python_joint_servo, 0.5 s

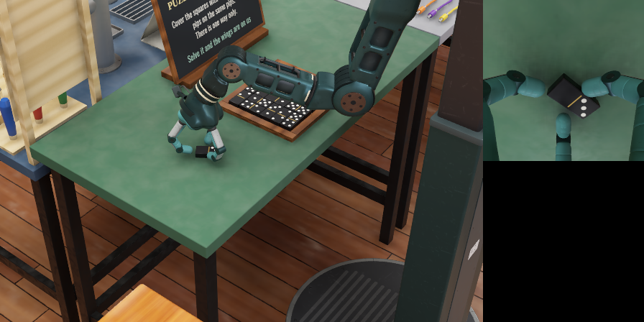R joints -33 7 102 9 -70 166, 410 237 10, 0 0 -100, -68 -73 0, 46, tips 0 -31 136, 27 15 136, -27 16 137. Torso joints 687. Base. Camera -542 1294 1168, 48 -60 -64, -78 -62 0
arm.servo_j([-0.583, 0.130, 1.776, 0.160, -1.226, 2.905])
arm.gripper.move(0.046)
arm.move_thumb(0.000, -0.031, 0.136)
arm.move_index(0.027, 0.015, 0.136)
arm.move_middle(-0.027, 0.016, 0.137)
torso.move(0.687)
base.move(0.000, 0.000, 0.000)

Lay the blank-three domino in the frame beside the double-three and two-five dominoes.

arm.gripper.move(0.016)
arm.move_thumb(0.000, -0.016, 0.137)
arm.move_index(0.014, 0.008, 0.137)
arm.move_middle(-0.013, 0.007, 0.137)
base.move(0.000, 0.000, 0.001)
